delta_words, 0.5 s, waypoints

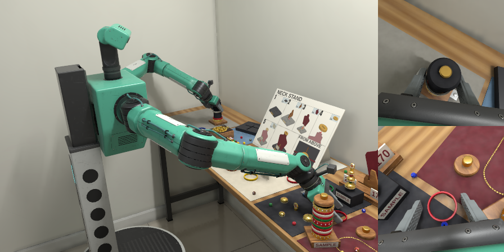R 442 711 974, 61 75 -26, -39 0 -92, 75. L 119 645 1949, 45 74 49, 74 1 -68, 56. Base. Camera 732, -3 36 93, 100 7 0

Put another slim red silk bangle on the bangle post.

R right 1 down 3 L left 1 down 34 tipaway 0 close 1 B500500500
